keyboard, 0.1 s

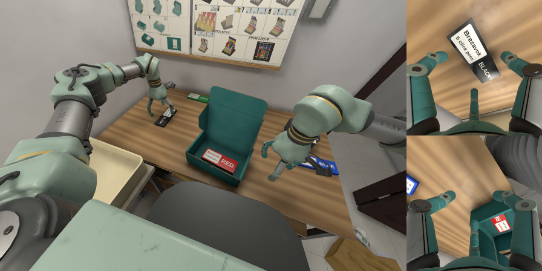R 242 411 223, 0 100 0, -100 0 5, 78, tips 0 -47 147, 41 23 147, -40 24 147. L -228 476 603, 0 100 0, 93 0 -37, 107, tips 0 61 147, 53 -31 146, -53 -31 147. Base. Head 18 49. Camera 532, 0 75 66, 100 0 0

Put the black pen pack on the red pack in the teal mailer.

L> a1 f12
